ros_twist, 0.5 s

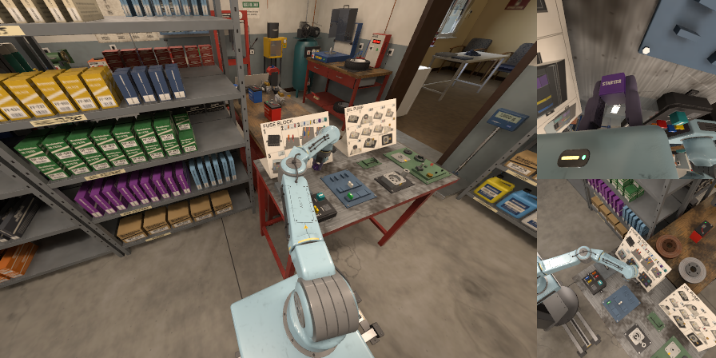R 604 -383 949, -4 9 -100, -87 -49 -1, 27. Base. Camera 16 153 1580, 67 -27 -69, -38 -93 0

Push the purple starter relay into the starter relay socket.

twist: {linear: {x: -0.137, y: 0.051, z: 0.063}, angular: {x: -0.31, y: -0.31, z: 0.86}}
gripper: {position: 0.000}
cmd_vel: {linear: {x: 0.000, y: 0.000}, angular: {z: 0.000}}
